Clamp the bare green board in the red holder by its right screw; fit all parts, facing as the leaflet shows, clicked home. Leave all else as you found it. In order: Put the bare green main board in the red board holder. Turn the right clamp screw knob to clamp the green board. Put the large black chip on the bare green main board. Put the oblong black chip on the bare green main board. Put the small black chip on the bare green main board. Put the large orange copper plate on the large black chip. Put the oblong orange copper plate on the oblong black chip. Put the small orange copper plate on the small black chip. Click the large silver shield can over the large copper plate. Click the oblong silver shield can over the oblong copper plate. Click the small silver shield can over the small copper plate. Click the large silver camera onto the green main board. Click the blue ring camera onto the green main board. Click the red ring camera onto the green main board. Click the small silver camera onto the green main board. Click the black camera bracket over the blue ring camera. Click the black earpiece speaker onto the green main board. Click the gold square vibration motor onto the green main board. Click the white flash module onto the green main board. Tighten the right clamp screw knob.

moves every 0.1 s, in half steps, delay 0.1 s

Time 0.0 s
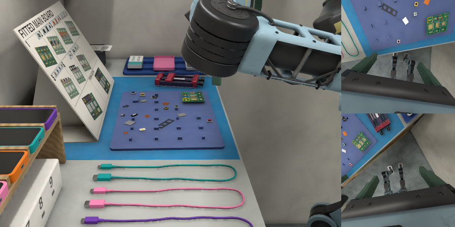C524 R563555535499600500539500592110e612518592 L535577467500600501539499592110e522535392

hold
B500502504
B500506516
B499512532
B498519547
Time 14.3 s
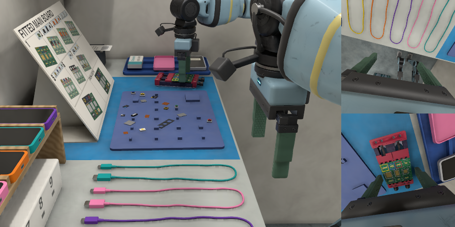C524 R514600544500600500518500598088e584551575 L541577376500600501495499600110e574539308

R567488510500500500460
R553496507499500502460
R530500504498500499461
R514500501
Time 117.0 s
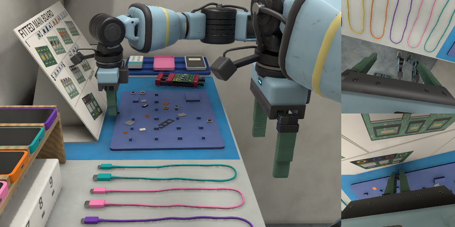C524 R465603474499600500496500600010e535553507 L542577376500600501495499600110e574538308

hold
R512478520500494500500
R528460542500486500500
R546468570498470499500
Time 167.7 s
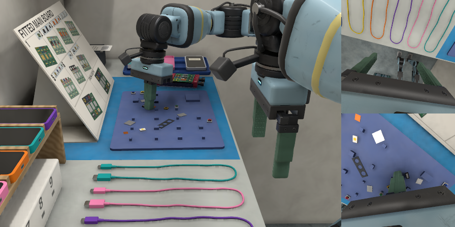C524 R488606488491599489424500565000e549558546 L541577376500600501495499600110e574538308

R508502512
R510502510
R511502512500502500500
R508502512500516500500
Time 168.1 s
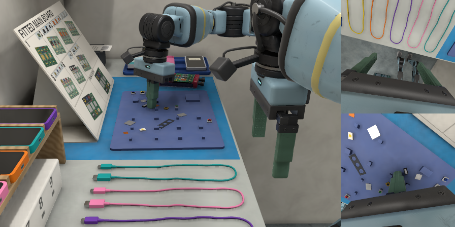C524 R489606490491599490426500567000e550558548 L541577376500600501495499600110e574538308

R507502513500530500500
R507502513500532500500
R507502511500524500500
R510502510501502498500
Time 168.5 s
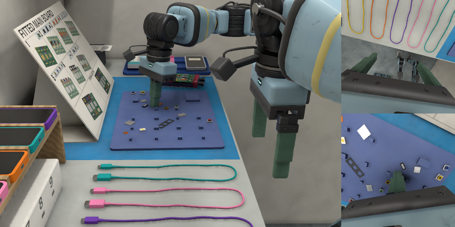C524 R491606493489599492440500580000e552558551 L541577376500600501495499600110e574538308

R512502507501478498500
R515502504500464500500
R515502504500462500500
R513502506498462499500e508496509
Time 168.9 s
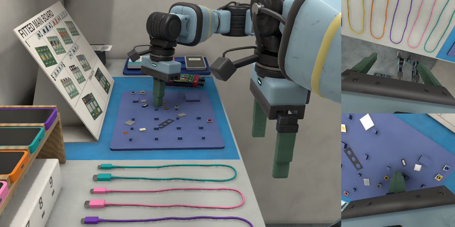C524 R493606494491599491428500569000e554559553 L541577376500600501495499600110e574538308

R512502507498462499500e508494509
R514502508501462498500
R513502510501462498500
R511502509500464500500
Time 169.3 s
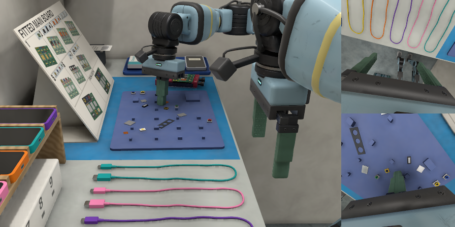C524 R496606496494599488411500546000e556558555 L541577376500600501495499600110e574538308

R510502510500464500500
R510502513500464500500
R510502513500464497500
R508502512500464497500
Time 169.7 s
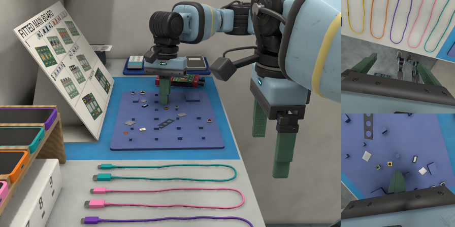C524 R498606497496599487403499524000e557558556 L542577376500600501495499600110e574538308

R507502513500464500500
R505502517500472500500
R503502515500482500500
R500502516
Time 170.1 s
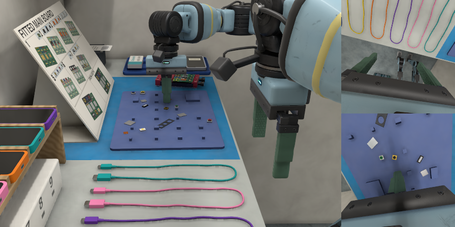C524 R500606500501599486400500497000e558559557 L542577376500600501495499600110e574538308

R499502514503498500500
R498502516503500500500
R498502516
R499502517
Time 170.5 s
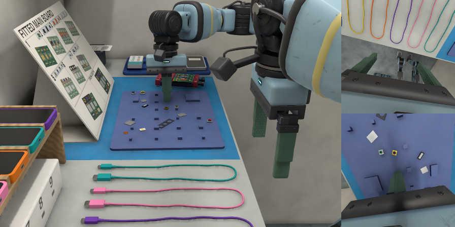C524 R499606503501599487400500495000e559559558 L542577376500600501495499600110e574538308

R499502517
R498502516e505490507
R499502514500500500500e505490507
R498502516e506500505
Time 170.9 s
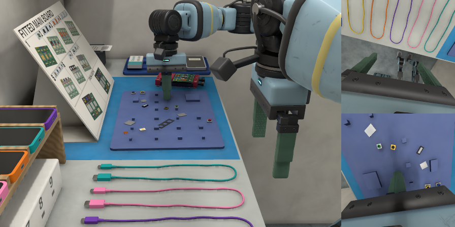C524 R499606506501599487400500495000e560558560 L542577376500600501495499600110e574538308

R499502517
R498502516
R499502514
R499502514
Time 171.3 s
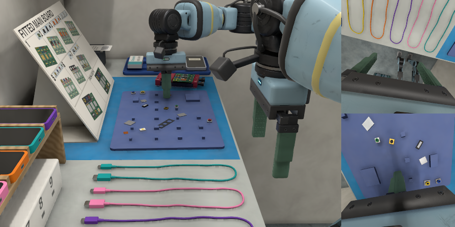C524 R499606509501599487400500495000e562558561 L542577376500600501495499600110e574538308

R499502514
R500502516
R499502517
R498502516
